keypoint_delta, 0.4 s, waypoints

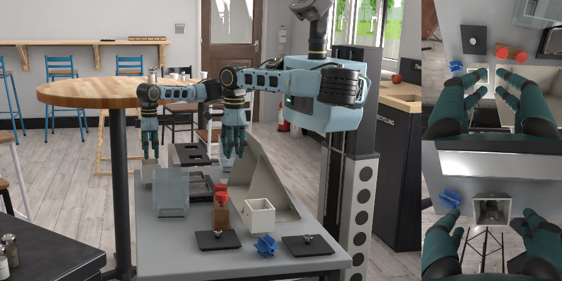R -224 491 1691, 0 100 0, 21 0 -98, 104, tips 19 -60 131, 19 60 131, -19 61 131, -19 -60 131. L 69 385 1322, 0 100 0, -20 0 98, 13, tips 19 15 131, 19 -15 132, -19 -15 131, -19 15 131. Base. Camera 633, 0 26 97, 100 -1 0

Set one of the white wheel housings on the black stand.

R500553500497501503497501494t500500500i500500500m500500500r500500500 L500500500i500500500m500500500r500499500 B500500500
